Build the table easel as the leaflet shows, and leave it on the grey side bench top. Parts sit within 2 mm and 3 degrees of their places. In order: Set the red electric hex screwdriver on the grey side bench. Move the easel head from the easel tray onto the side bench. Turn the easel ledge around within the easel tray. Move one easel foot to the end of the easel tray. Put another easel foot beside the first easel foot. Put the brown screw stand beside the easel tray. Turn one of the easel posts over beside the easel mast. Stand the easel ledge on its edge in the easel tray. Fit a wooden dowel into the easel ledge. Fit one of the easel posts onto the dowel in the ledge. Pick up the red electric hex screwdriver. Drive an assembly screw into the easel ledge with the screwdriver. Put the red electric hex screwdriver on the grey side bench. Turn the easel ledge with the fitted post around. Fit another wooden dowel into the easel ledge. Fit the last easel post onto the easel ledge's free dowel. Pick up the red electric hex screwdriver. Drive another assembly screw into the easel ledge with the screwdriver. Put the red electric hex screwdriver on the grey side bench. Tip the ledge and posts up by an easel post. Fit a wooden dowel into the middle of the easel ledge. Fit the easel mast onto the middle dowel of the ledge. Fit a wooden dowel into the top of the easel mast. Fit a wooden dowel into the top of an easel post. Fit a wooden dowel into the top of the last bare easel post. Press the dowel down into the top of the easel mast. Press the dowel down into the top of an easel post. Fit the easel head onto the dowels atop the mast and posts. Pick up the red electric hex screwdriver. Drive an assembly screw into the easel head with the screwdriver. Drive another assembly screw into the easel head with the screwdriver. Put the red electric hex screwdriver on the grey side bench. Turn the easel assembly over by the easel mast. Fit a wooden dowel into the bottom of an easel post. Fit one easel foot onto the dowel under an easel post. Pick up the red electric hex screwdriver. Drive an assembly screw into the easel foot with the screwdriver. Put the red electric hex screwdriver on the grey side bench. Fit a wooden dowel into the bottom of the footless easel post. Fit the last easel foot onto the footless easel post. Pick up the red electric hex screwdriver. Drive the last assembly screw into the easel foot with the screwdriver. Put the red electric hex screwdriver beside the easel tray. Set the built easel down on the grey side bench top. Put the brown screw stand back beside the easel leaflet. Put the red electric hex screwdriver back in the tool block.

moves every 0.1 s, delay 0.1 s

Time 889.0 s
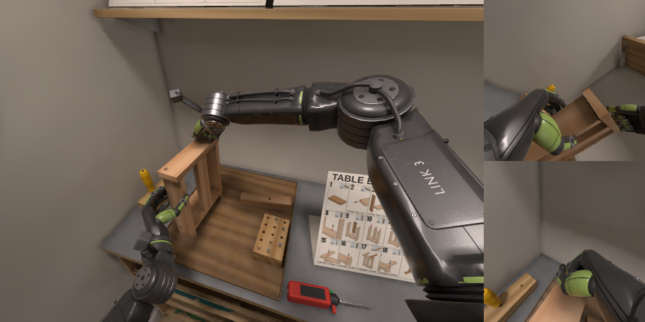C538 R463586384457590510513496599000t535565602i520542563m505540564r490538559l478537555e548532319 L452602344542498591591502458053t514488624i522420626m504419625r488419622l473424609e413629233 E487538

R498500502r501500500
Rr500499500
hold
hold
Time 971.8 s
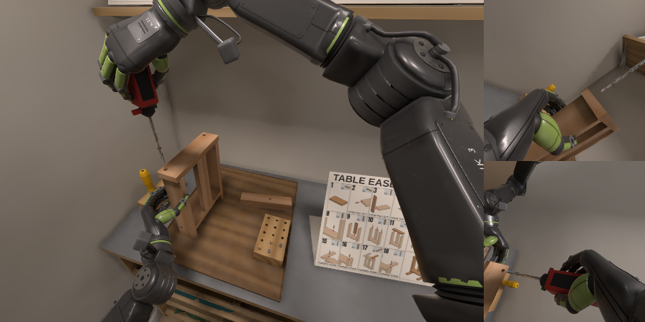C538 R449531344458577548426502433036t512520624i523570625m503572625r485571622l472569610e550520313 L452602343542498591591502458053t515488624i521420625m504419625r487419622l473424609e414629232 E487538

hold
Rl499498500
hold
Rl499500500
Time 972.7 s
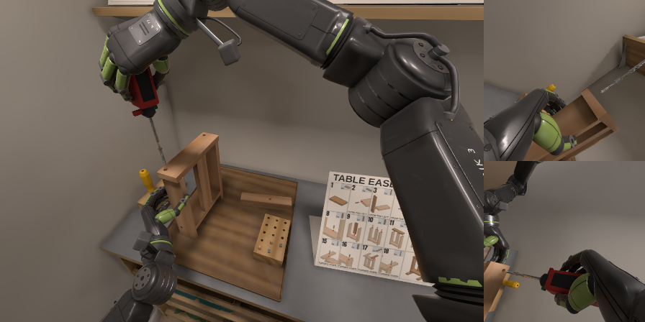C538 R449532344458577548426502433036t512520624i523570625m503572625r485571622l470569609e550521313 L452602343542498591591502458053t515488624i521420625m504419625r487419622l473424609e414629232 E487538

R500504498l505499500
R500503499l503498500e501499500
R501503499
R501503498l500499500
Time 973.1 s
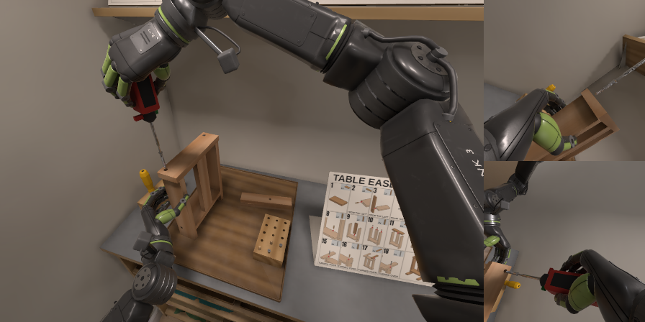C538 R449535344458577549426502433036t512520624i523570625m503572625r485571622l473569609e551521314 L452602343542498591591502458053t515488624i521420625m504419625r487419622l473424609e414629232 E487538

R501504498
R501504498l499499500
R501504499
R501504499
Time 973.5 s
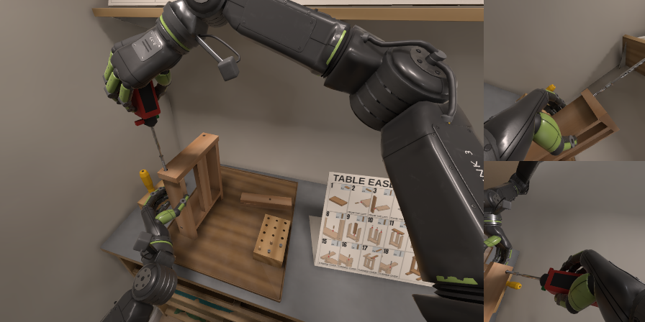C538 R449537344458577548426502433036t512520624i523570625m503572625r485571622l471569609e552523314 L452602343542498591591502458053t515488624i521420625m504419625r487419622l473424609e414629232 E487538

R501504499
R501503498l499500500
R501503498
R501504498
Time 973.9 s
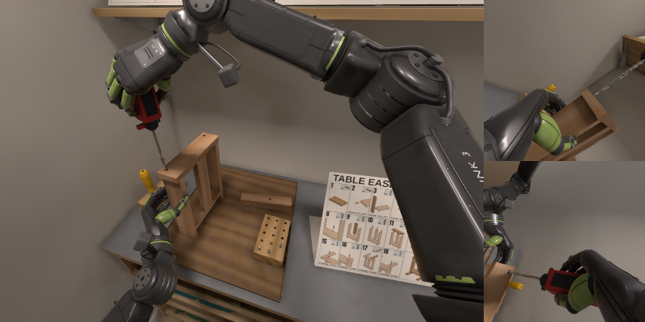C538 R449540344458577548426502433036t512520624i523570625m503572625r485571622l470569610e552524315 L452602343542498591591502458053t515488624i521420625m504419625r487419622l473424609e414629232 E487538

R501504499l502499500
R501504498
R501504498l504499499
R501498499
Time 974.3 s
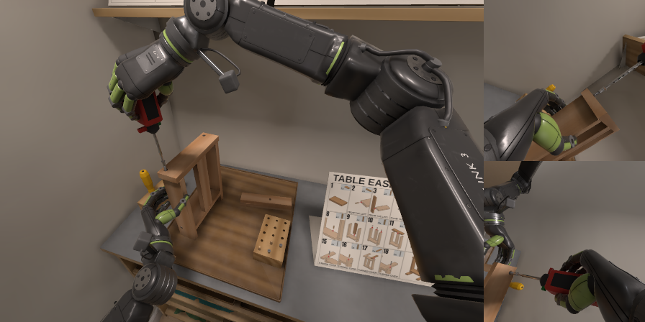C538 R449541344457576549426501433036t511520624i523570625m503573625r485571622l472569609e553525315 L452602343542498591591502458053t515488624i521420625m504419625r487419622l473424609e414629232 E487538

Rl502498500
Rl500499500
hold
Rl499499500
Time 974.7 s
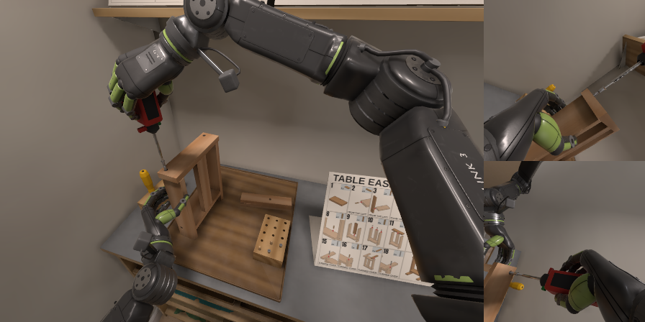C538 R449541344458577548426502433036t511520624i523570625m503573625r485571622l472569609e553525315 L452602343542498591591502458053t515488624i521420625m504419625r487419622l473424609e414629232 E487538

hold
Rt506547480i498476491m501486495r501494498l499498500
R501501499t508556470i497470487m501483494r502492498
R501504499t509558469i497469487m501482494l499500500
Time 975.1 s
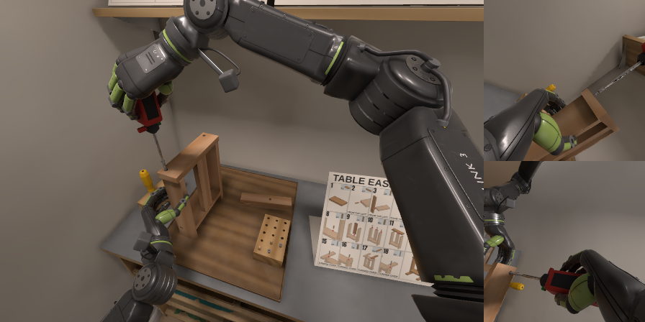C538 R449541344458577548426502433036t511520624i520570625m503572625r485571622l470568609e553525315 L452602343542498591591502458053t515488624i521420625m504419625r487419622l473424609e414629232 E487538

R501505499t510560467i499464485m501479494l499496500
R501505499i500464484
R501507500i497466485m502479493r502491498l500495500
R501508500t512561466l500499500
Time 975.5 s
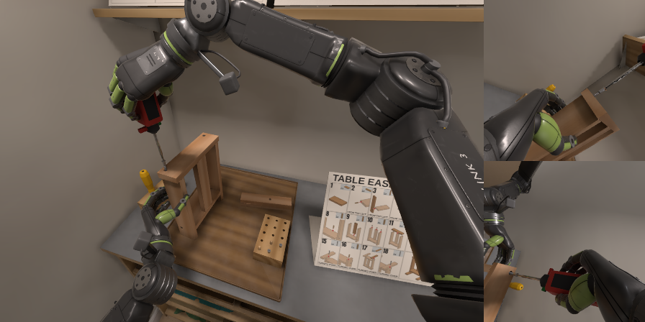C538 R449541344457576549426501433035t510519624i523568625m503572625r486571622l469567610e553525316 L452603344542498591591502458053t515488624i521420625m504419625r487419622l473424609e414629232 E487538

Ri496468486
Ri495469487l499500500
R501508501
Rt513561466i495470488l499498500
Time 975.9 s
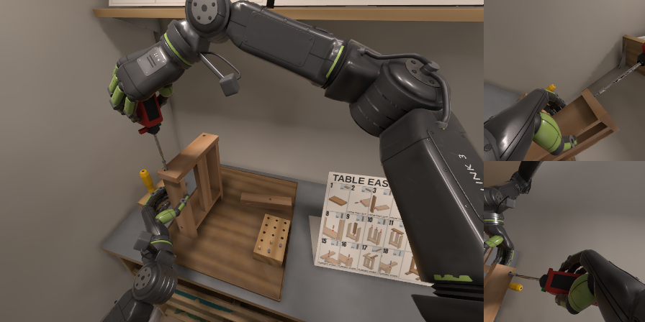C538 R449542344456576548426501432035t510519624i525568625m504571625r486571622l469568610e553526316 L452602344542498591591502458053t515488624i521420625m504419625r487419622l473424609e414629232 E487538

R502508501
Ri497467486
Ri502464483m501480493l500499500
R500507500i500465484
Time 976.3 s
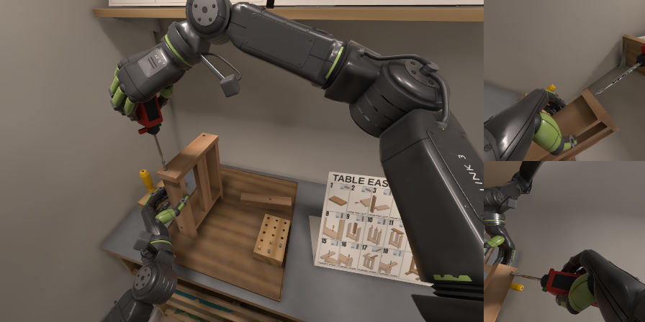C538 R449542344457576548427501432035t509519624i523568625m503571625r486571622l468568610e553526316 L452602344542498591591502458053t515488624i521420625m504419625r487419622l473424609e413629232 E487538

Ri497468486r501491497
R501507501
R502507501
R501507501i499467485r501492498
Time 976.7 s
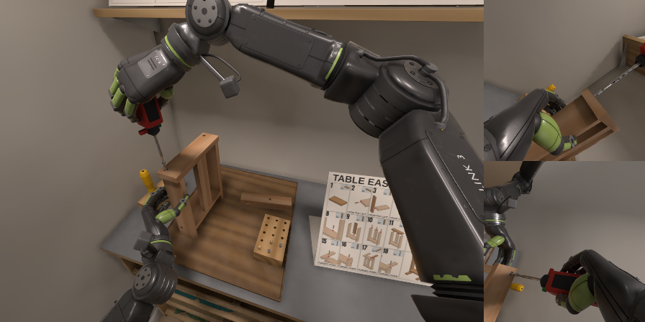C538 R449543344457576548427501432035t509519624i521568625m502571625r485571622l467568610e553526316 L452602344542498591591502458053t515488624i521420625m504419625r487419622l473424609e414629232 E487538

hold
R501507501
hold
hold
